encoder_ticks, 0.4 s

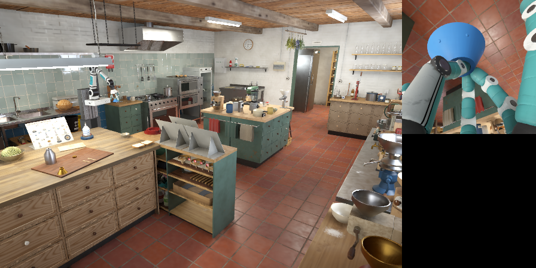R joints 9 4 117 18 59 -97, 498 1 358, 5 26 -96, 20 94 27, 4, tips 0 -10 146, 89 -29 145, 6 7 145, -6 7 146, -89 -29 145. Torso joints 860. Base. Camera 3240 -2821 975, -42 86 -30, 90 44 0
2149,2092,3382,2255,2724,950,4,0,-10,146,89,-29,145,6,7,145,-6,7,146,-89,-29,145,860,0,0,2048

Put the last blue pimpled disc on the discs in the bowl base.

2148,2092,3382,2255,2724,950,0,-1,-4,143,89,-29,145,4,2,142,-5,4,144,-89,-28,145,860,-30,-24,2060
